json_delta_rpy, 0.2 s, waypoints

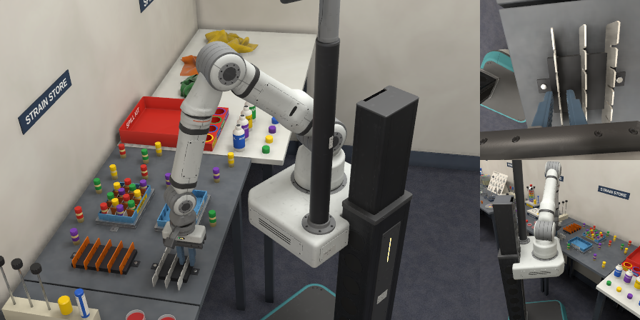R 172 417 30, 1 0 -100, 81 59 1, 20. Base. Camera -846 1051 1190, 63 -52 -57, -66 -75 -4

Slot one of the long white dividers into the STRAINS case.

{"arm": {"position": {"x": 0.1, "y": 0.1, "z": -0.3}, "grip": 0.00}}
